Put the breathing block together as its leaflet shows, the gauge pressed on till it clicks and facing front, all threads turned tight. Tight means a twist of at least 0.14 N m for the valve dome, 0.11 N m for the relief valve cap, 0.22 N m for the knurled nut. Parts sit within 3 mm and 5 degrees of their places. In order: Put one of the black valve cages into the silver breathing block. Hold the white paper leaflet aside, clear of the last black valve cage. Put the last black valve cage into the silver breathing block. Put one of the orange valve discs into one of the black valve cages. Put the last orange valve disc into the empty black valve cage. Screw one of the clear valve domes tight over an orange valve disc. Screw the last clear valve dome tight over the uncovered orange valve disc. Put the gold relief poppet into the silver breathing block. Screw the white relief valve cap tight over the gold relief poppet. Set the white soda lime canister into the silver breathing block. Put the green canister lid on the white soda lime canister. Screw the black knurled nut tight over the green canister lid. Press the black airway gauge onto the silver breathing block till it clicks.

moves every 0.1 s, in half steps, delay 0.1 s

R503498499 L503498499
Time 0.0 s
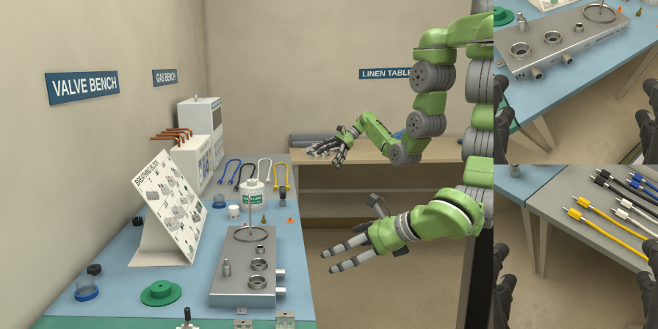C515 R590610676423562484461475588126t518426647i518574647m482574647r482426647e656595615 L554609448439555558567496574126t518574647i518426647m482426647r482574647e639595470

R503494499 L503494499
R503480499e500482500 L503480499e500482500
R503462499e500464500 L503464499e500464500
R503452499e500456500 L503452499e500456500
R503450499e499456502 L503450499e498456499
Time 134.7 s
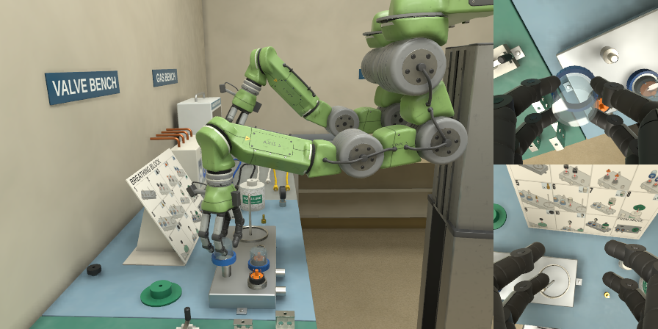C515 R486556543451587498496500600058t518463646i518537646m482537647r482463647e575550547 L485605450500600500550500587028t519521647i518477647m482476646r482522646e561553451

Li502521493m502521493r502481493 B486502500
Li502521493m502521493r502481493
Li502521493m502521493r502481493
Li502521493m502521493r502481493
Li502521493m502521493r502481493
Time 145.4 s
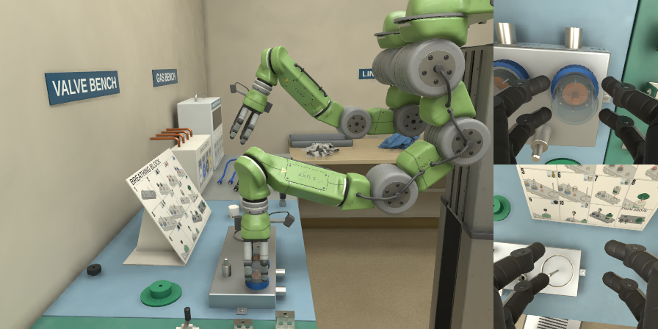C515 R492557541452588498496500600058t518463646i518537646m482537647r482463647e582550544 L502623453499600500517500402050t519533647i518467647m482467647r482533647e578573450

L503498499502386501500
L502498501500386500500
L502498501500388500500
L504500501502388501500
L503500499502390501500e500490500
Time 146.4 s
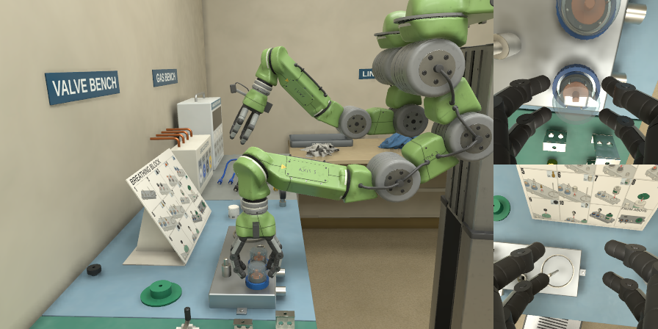C515 R492557541452588498496500600058t518463646i518537646m482537647r482463647e582550544 L502623453500600500600500500050t519533647i518467647m482467647r482533647e579567450

Lt500491500i500508500m500508500r500492500
L504498501t500487500i500513500m500512500r500488500
Lt500494500i500511500m500512500r500488500
Lt500499499i500502500m500505500r500495500
Lt500496499i500503499r500499500
Lt500490497i500511496m500509497r500493497
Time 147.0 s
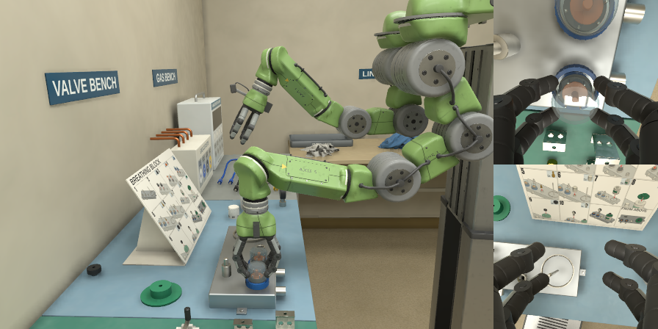C515 R492557541452588498496500600058t518463646i518537646m482537647r482463647e582550544 L502623453500600500600500500035t519525647i518475648m482476647r482523647e579567450

Lt499485496i500518494m500516495r500484495
L502498501500502500500t499484495i500520493m500518493r500483494
L500498500500526500500t499487496i500516495m500515495r500487496
L500498500500556500500i500516495
L502498501500582500500i500517495m500515495r500486496
L502498501500602500500t500486495i500519494m500517494r500484495
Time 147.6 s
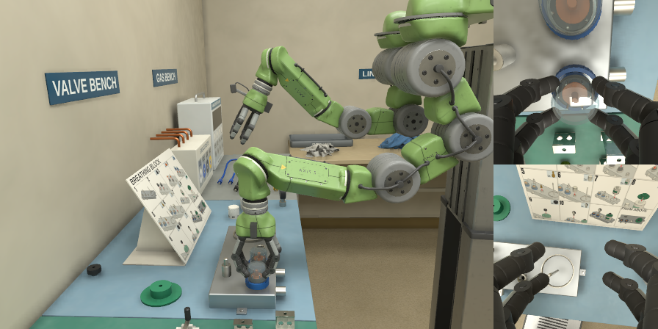C515 R492557541452588498496500600058t518463646i518537646m482537647r482463647e582550544 L502623453500600500598500479030t519523647i518476647m482477646r482521646e579568450

L503498499500612500500t500484495i500521493m500520493r500482494
L503498499499614502500t499484494i500522492r500482493
L503498499499614502500
L502498501500616500500
L503498499500614500500
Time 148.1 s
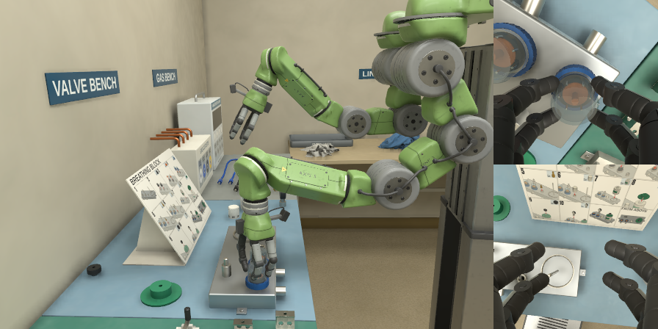C515 R492557541452588498496500600058t518463646i518537646m482537647r482463647e582550544 L502624453499600500532500405030t519522647i518476647m482477646r482521646e579572450

L503498499500614500500
L504498501497614501500
L504498501497614501500
L504498501500614500500
L504498498500616500500
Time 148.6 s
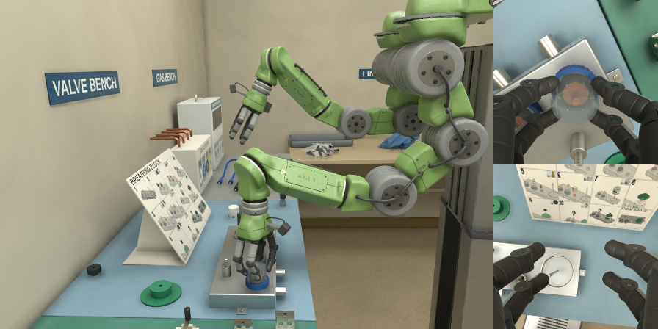C515 R492557541452588498496500600058t518463646i518537646m482537647r482463647e582550544 L502624454499600500432500427029t519522647i518476647m482477646r482521646e578576450

L504498498499616502500
L504498498497614501500
L504498498497612501500
L504498498500608500500
L504498498500570500500
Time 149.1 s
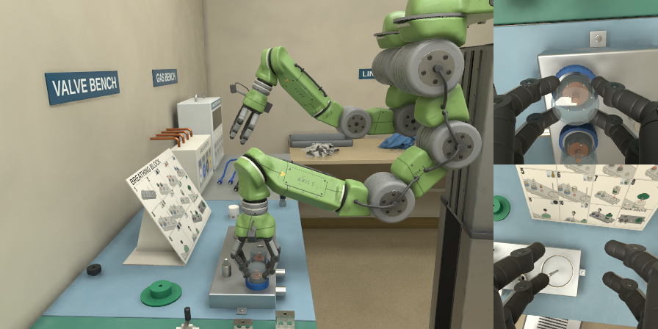C515 R492557541452588498496500600058t518463646i518537646m482537647r482463647e582550544 L502624454499600500403499526029t519522647i518477647m482477646r482521646e577580450

L502498497499528502500
hold
hold
L502498497500498500500t500487496i500517495m500516495r500485495
Lt500495498i500507498m500506498r500494498
Lt500501500i500499500m500499500r500501500
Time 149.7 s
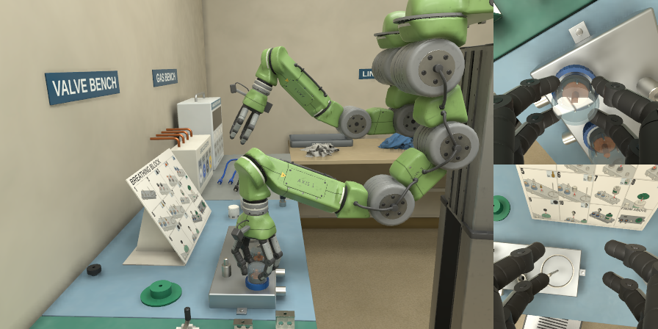C515 R492557541452588498496500600058t518463646i518537646m482537647r482463647e582550544 L502624454499600500417499556031t519523647i518476647m482477646r482522646e577581450

Lt500501500i500499500m500499500r500501500
Lt500501500i500498500m500498500r500501500
L501498498t500501500i500498500m500498500r500501500
Lt499505500i500495500m500495500r500504500
Lt499509499i500492500m500490500r500510500
Lt499507499i500494500r500511500
Lm500496500r500506500
L503498499500496500500r500501500
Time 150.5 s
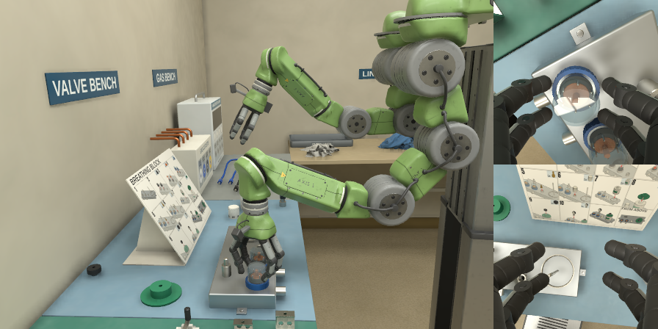C515 R492557541452588498496500600058t518463646i518537646m482537647r482463647e582550544 L502624453499600500417499555049t518533646i518468647m482466647r482533646e577581450

L503498499500474500500t500499500
L502498501500446500500
L502500501500416500500
L503500499500396500500
L502498501502388501500
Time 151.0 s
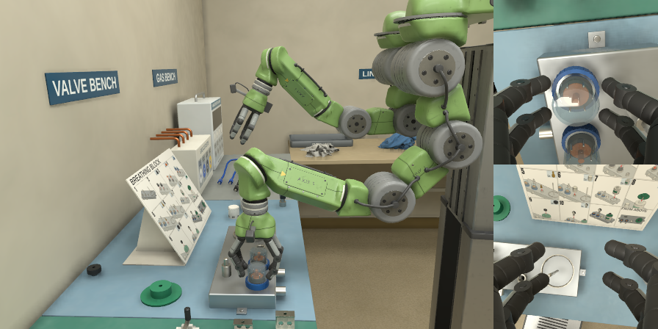C515 R492557541452588498496500600058t518463646i518537646m482537647r482463647e582550544 L502624453500600500400500509049t518533646i518467647m482467647r482533646e577579450

L502498501502386501500
L503498499500386500500
L503498499500386500500
L502500501500386500500
L502498501502386501500
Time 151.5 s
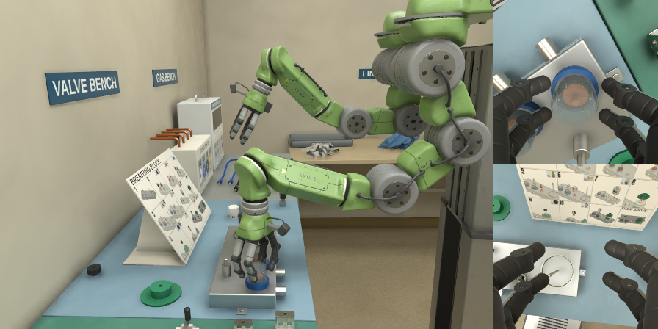C515 R492557541452588498496500600058t518463646i518537646m482537647r482463647e582550544 L502624453499600500445499417049t518533646i518467647m482467647r482533646e578574450

L503498499502386501500
L503498499500388500500
L502498501500386500500
L502500501502386501500
L503500499502386501500
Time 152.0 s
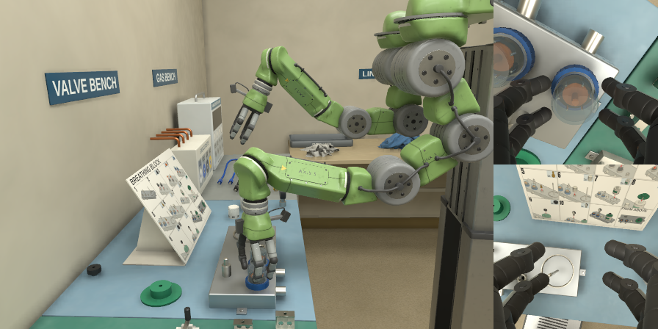C515 R492557541452588498496500600058t518463646i518537646m482537647r482463647e582550544 L502624453499600499548500412049t518533646i518467647m482467647r482533646e579569450

L503498499502386501500
L502498501502388501500
L502498501500392500500
L503498499500430500500
L502498501502474501500
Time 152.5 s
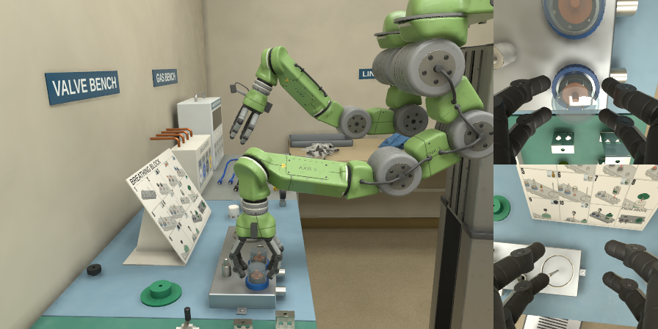C515 R492557541452588498496500600058t518463646i518537646m482537647r482463647e582550544 L502624453499600499600500495049t518533646i518467647m482467647r482533646e579564450

hold
L503498499500500500500
hold
Lt500498500i500503500m500502500r500498500
Lt500493500i500508500m500508500r500492500
Lt500489500i500512500m500512500r500488500
Lt500489500i500511500m500512500r500488500
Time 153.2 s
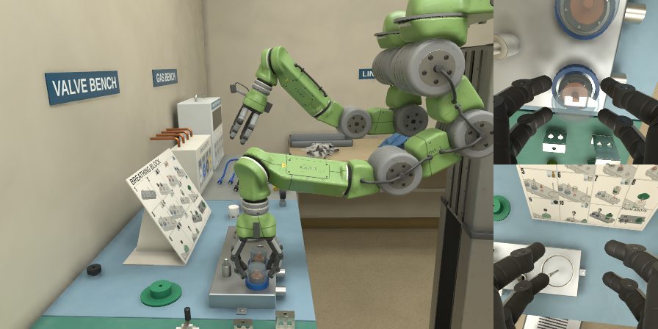C515 R492557541452588498496500600058t518463646i518537646m482537647r482463647e582550544 L502624453499600500600501500044t518530646i518470647m482469647r482531646e580563450

Lt500498499i500505498m500504499r500496499
Lt500494498i500512496m500509497r500492497
L502500501500502500500t500490496i500517494m500513495r500488495
L502498501500522500500i500516495
L503498499500548500500t500491497
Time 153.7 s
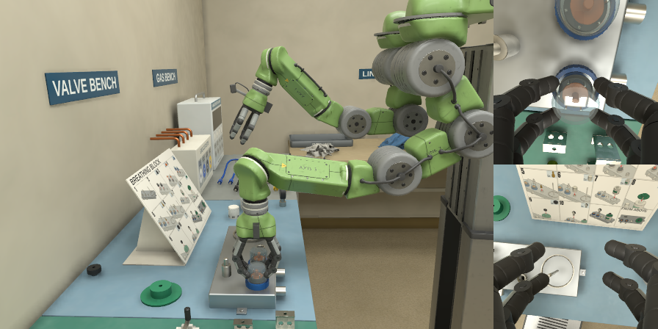C515 R492557541452588498496500600058t518463646i518537646m482537647r482463647e582550544 L502624453499600500600501499032t518524646i518476646m482477646r482523646e580563450

L503498499500574500500
L503498499499590502500
L503498499499598502500t500490497i500517494m500514495r500487496
L503498499498600499500t500488496i500519493m500516494r500485495
L503498499498600499500t500487495i500522491m500518493r500482493
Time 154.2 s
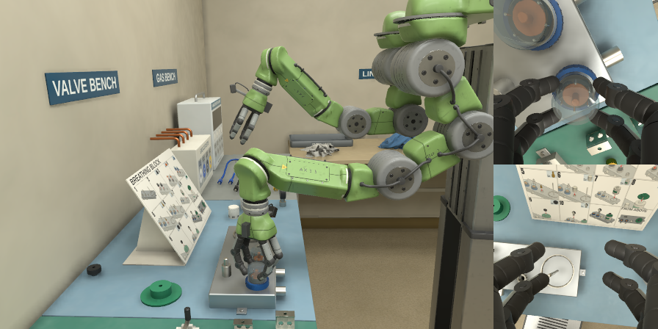C515 R492557541452588498496500600058t518463646i518537646m482537647r482463647e582550544 L502624453499600500576501435031t519524646i518476646m482478646r482522646e580566450

L503498499499600502500i500521492
L503498499499600502500r500483494
L503498499498600499500
L503498499498600499500
L504498498500600500500
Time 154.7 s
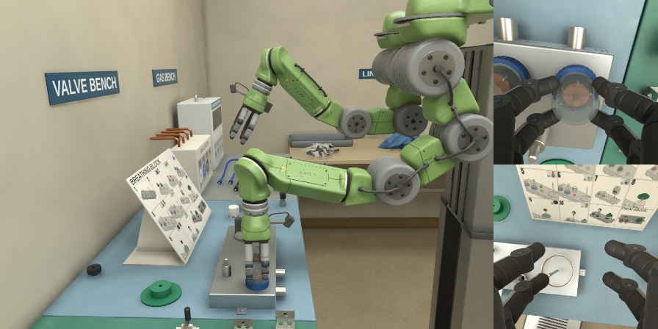C515 R492557541452588498496500600058t518463646i518537646m482537647r482463647e582550544 L502624454500600500492500400030t519523645i518477646m482478645r482522645e579570450

L504496498499600502500
L504496498499600502500
L504498498497600501500
L504498498497598501500
L502496497500582500500
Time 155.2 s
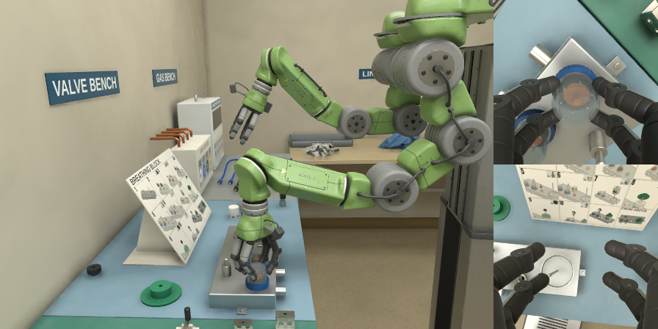C515 R492557541452588498496500600058t518463646i518537646m482537647r482463647e582550544 L502624454499600500414500449029t519523645i518477646m482478645r482522645e579573450

L502496497500562500500
L502496497499554502500
L502496497499550502500
L502496497500532500500
Lt498488496i501521492m501516494r501482493
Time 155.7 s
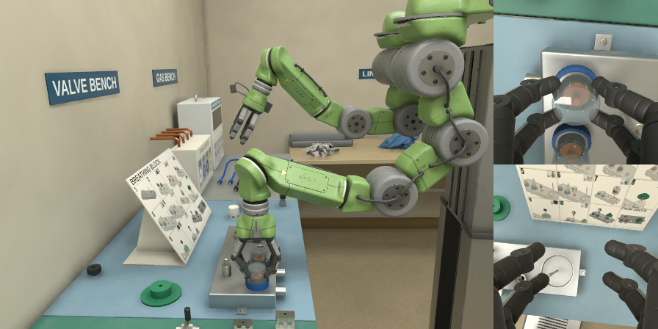C515 R492557541452588498496500600058t518463646i518537646m482537647r482463647e582550544 L502624454499600500400499507029t520523645i518477646m482479645r482522645e579576450

hold
Li501521492m501515495r501482493
Lt499491497i501517494m501512496r501485495
Lt499496499i500507499m500505499r500494499
Lt500501500i500499500m500499500r500501500
L501496496i500499500r500501500
L501496496t499502500i500499500m500498500r500501500
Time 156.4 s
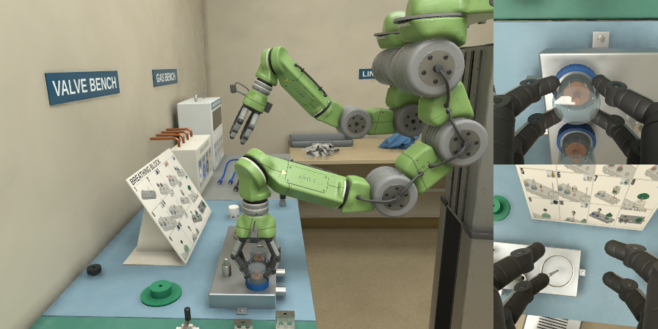C515 R492557541452588498496500600058t518463646i518537646m482537647r482463647e582550544 L502624454500600500401499511031t521523645i518476646m482479645r482523646e578576450

Lt499502500i500499500m500498500r500502500
Lt499505500i500495500m500495500r500505500
Lt499512500i500489500m500487500r500513500
Lt499516501i500484500m500479500r500518500
Lt499518501i500482500m500479500r500519500
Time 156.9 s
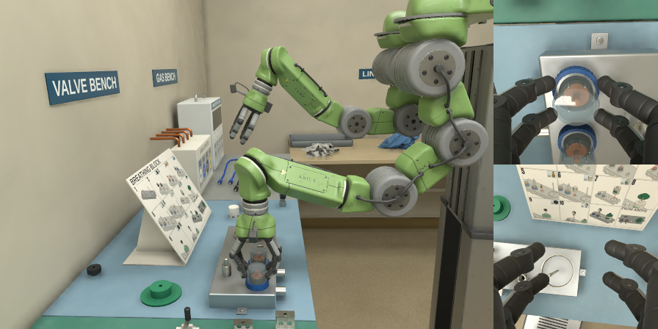C515 R492557541452588498496500600058t518463646i518537646m482537647r482463647e582550544 L502624453500600500401499513044t520530646i518470646m482471646r482530646e578576450

Lt499518500i500481500m500482500r500518500
Lt499514500i500485500m500487500r500514500
Li500490500
hold
hold
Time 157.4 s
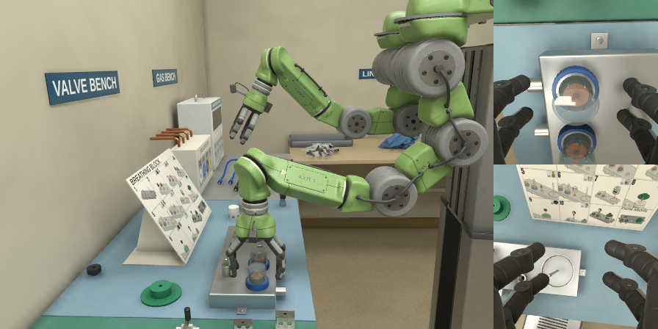C515 R492557541452588498496500600058t518463646i518537646m482537647r482463647e582550544 L502624453500600500401500513093t518555647i518446647m482445646r482555646e578576450

hold
R503502502m500499500 L502496501
R509522511500508500500t500506500i500494500m500494500r500506500 L502486501
R514548522501516498500t500512500i500488500m500488500r500512500 L500474500499496502500
R520574535499522497500t500512500r500512500 L491458496500472507500
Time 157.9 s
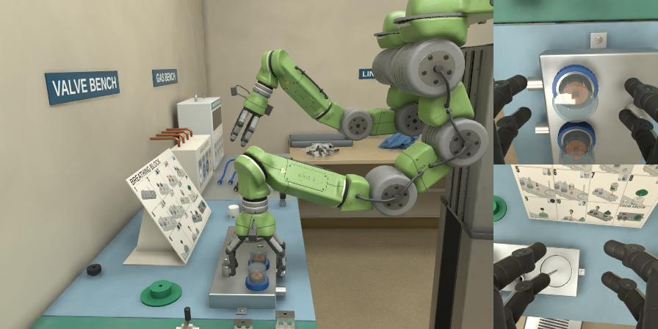C515 R493560543452588500500500600052t518466647i518534646m482534647r482466647e583551544 L502622453499600500401499512095t518556647i518444647m482444646r482556646e578575450

R526592544499528497500t500504499i500494499m500493499r500507499 L477450492501446513500
R528600548500530500500t500501500i500499500m500499500r500501500 L466454490505426518500
R526600548502532501500t500503499i500496499m500496499r500504499 L460466488508416520500
R527600547502532501500t500510498i500488497m500488497r500513497 L458474487513412521500
R527602547502532501500t501500500i500499500m500499500r500501500 L458476487514412522500
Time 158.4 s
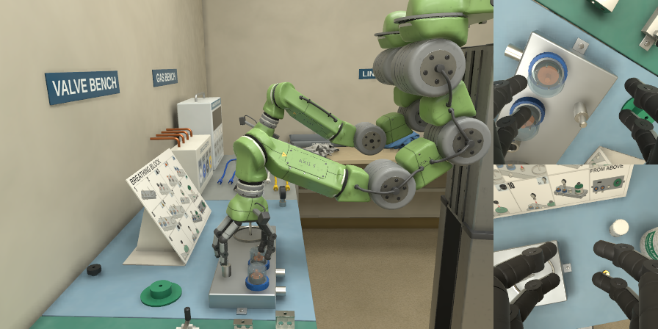C515 R500589556455588514530500596028t518478645i518522645m482521645r482479645e598566546 L492611450483599500417486445096t518556647i518444647m482444646r482556646e576571449

R527602547502530501500t500505499i500492498m500492498r500508498 L458482487517412521500
R527602547502530504500t500496502i500506502m500506502r500494502 L458484487522412522500
R527600547502532504500 L458488487526414522500
R526596544504530505500t500496501i500506502 L458492487528416523500
R522580536504524505500 L458496487532416524500
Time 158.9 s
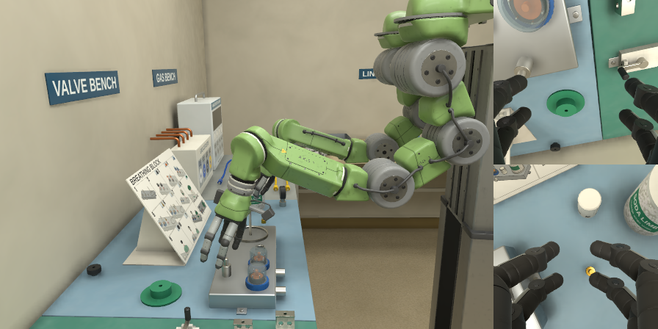C515 R506615568459587527554500584031t518476647i518523646m482523646r482477646e606573546 L480607447466594499480492402096t518556647i518444647m482444646r482556646e575570449

R517558528502518504500 L460498488535420523500
R509532516501510503500 L467500488530436520500
L477498492522454514500
R503498499 L488498497513474509500
hold
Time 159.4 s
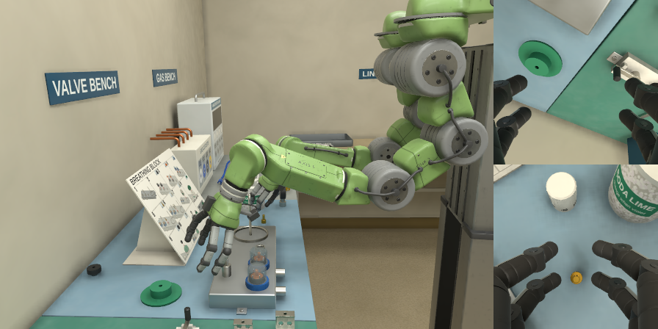C515 R508626574460586532563500578033t518475646i518524647m482524647r482476647e610577546 L470607444452587498538519409096t518556647i518444647m482444646r482556646e575571448

Re497518501 Le493516500
hold
Le493510500
hold
hold
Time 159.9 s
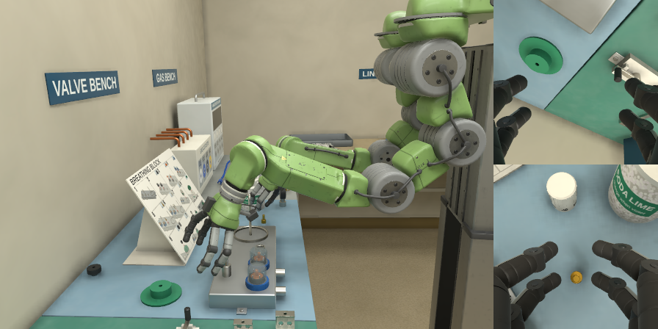C515 R508625574460586532563500578033t518475646i518524647m482524647r482476647e610579546 L470607444451587498539520410096t518556647i518444647m482444646r482556646e575573448

hold
hold
hold
R501500498
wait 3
R506514499t500505500i500495500m500495500r500505500
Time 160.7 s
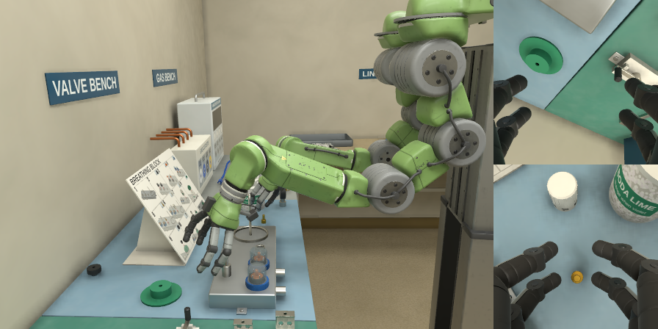C515 R508626573460586532563500578033t518475646i518524647m482524647r482476647e610579546 L470607444451587498539520410096t518556647i518444647m482444646r482556646e575573448

R506528499
R504532498t500505500i500495500m500495500r500505500
R503528499t500505500i500495500m500495500r500505500
R502522501t500505500i500495500m500495500r500505500
R502514501t500505500i500495500m500495500r500505500
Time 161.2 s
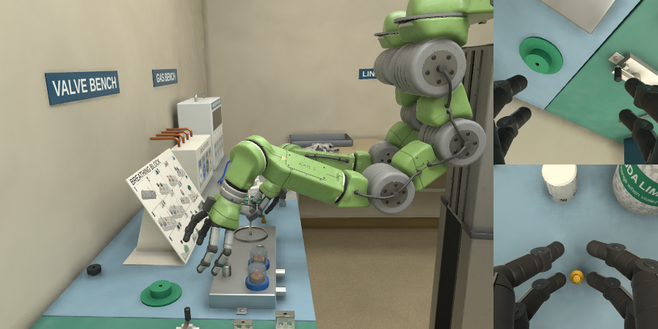C515 R509633573460586532563500578019t518483646i518518647m482518647r482482647e611580546 L470607444451587498539520410096t518556647i518444647m482444646r482556646e575573448

R503506499t500505500i500495500m500495500r500505500
Rt500505500i500495500m500495500r500505500
Rt500505500i500495500m500495500r500505500
Rt500505500i500495500m500495500r500506500
Rt500505500i500495500m500499500r500501500
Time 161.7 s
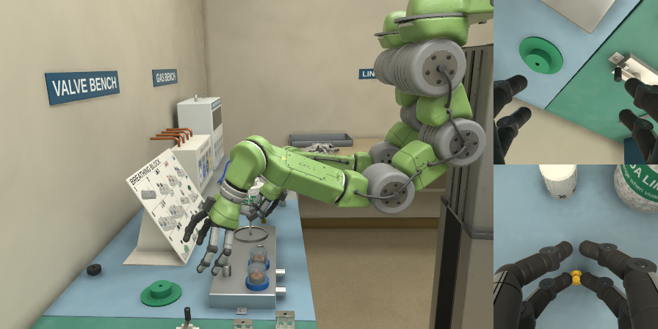C515 R509634573460586532563500578004t518491646i518511647m482512647r482489647e611581546 L470607444451587498539520410096t518556647i518444647m482444646r482556646e575573448

Rt500505500i500495500
Rt500501499i500497499m500495498r500506498
Rt500504498i500492496m500489496r500512496
R502494501t500501498i500496497m500492497r500508497
R502488501
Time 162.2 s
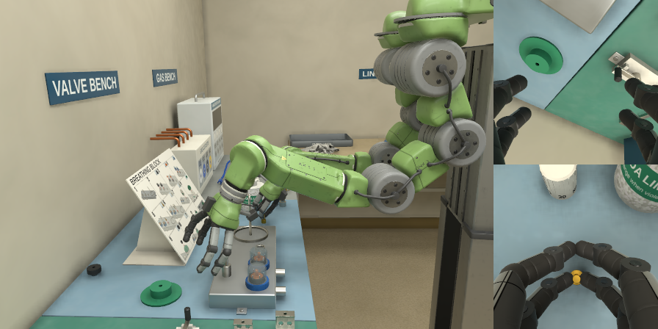C515 R509634573460586532563500578000t518494646i518506646m482511647r482490647e611581546 L470607444451587498539520410096t518556647i518444647m482444646r482556646e575573448

R503478499
R503472499
R503474499
R502478501
R500488500
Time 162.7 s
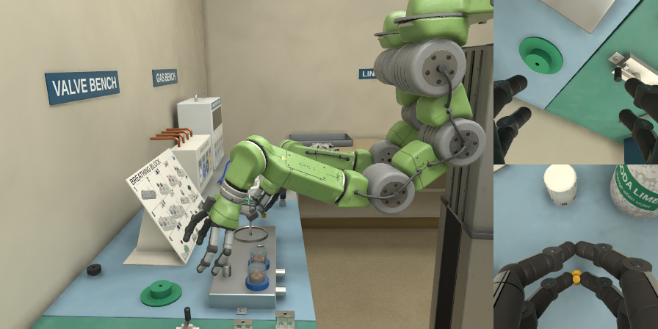C515 R509628573460586532563500578000t518493646i518507646m482511647r482490647e611580546 L470607444451587498539520410096t518556647i518444647m482444646r482556646e575573448

hold
R503498499
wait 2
L503498499
R504496486500496500500
R509488461499486497500
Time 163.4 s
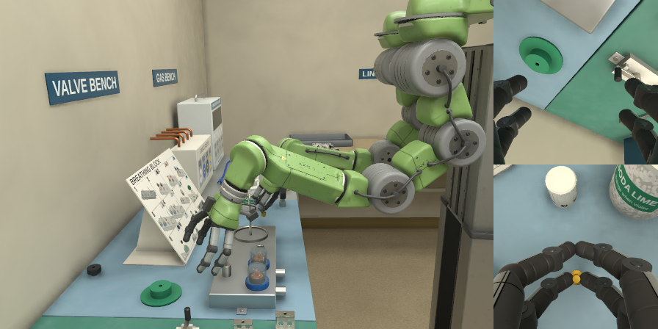C515 R509627573460586532563500578000t518493646i518507646m482511647r482490647e611579546 L470607444451587498539520410096t518556647i518444647m482444646r482556646e575573448

R515480431498474496500
R520474405497464493500
R520474391497460493500
R514476385496456495500
R506478382495454497500
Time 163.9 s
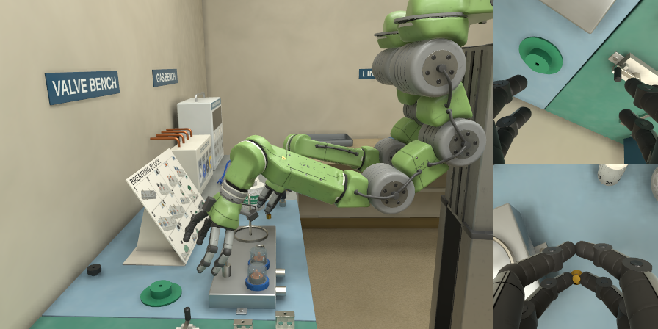C515 R513622553457588521541499591000t518493646i518507646m482511647r482490647e616578546 L470607444451587498539520410096t518556647i518444647m482444646r482556646e575573448

R496482382497454498500
R486484383497454501500
R479488383498454503500
R474492384497454505500
R465496386497454505500
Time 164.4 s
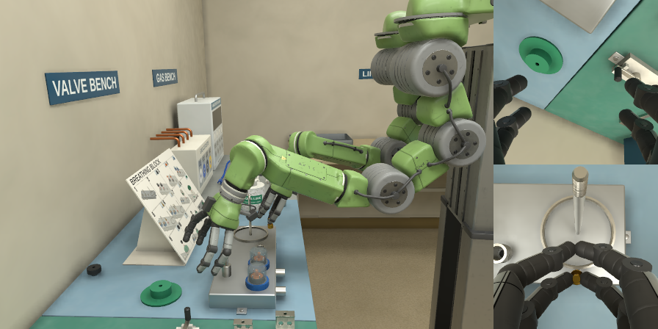C515 R510618520453588500500500600000t518493646i518507646m482511647r482490647e612577545 L470607444451587498539520410096t518556647i518444647m482444646r482556646e575573448

R465498397498460506500
R472498419498468506500
R481498449498478506500
R493496478
hold
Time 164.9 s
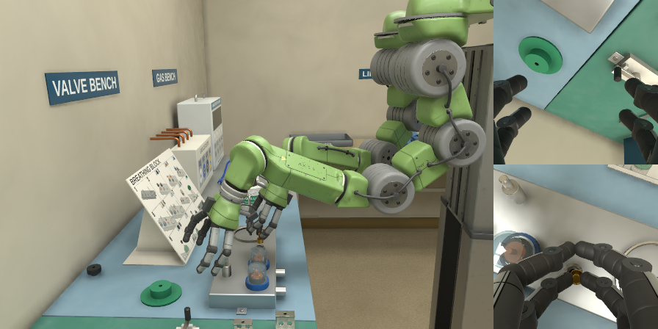C515 R502617496451586484468499595000t518493646i518507646m482511647r482490647e601577539 L470607444451587498539520410096t518556647i518444647m482444646r482556646e575573448

hold
hold
R502500501
hold
R501500503
R501500503
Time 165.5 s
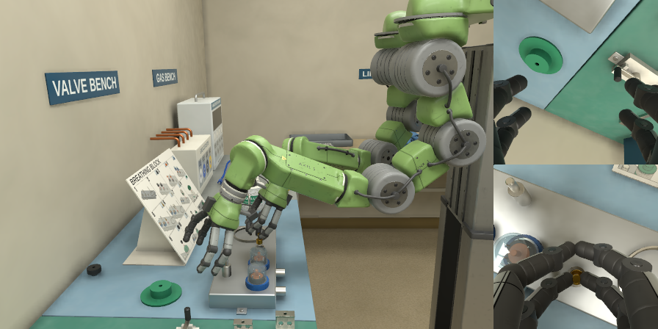C515 R502617495451586483467500594000t518493646i518507646m482511647r482490647e601577539 L470607444451587498539520410096t518556647i518444647m482444646r482556646e575573448

hold
hold
R506502499499500504500
R508506498497500508500
R507510500
